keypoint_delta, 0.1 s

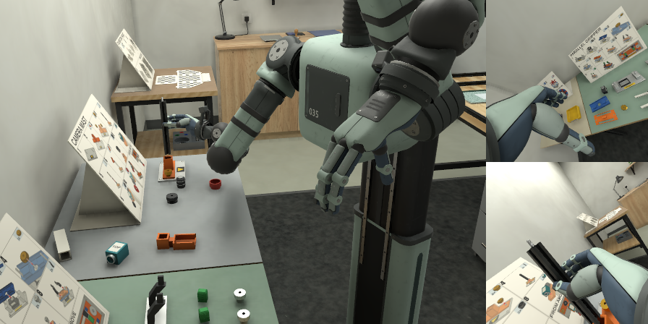R -267 532 1475, -99 0 -11, -11 -1 99, 14, tips 13 24 104, 20 50 105, 3 51 105, -10 51 101. L 125 269 502, 0 100 0, 87 0 49, 81, tips 13 10 103, 18 -89 104, 3 -89 105, -11 -90 102. Base. Camera 710, -1 42 91, 100 3 0

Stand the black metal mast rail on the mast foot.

R500502501499500513502500486t505534484i496479489m500490495r500496499 L500500500 B500500500
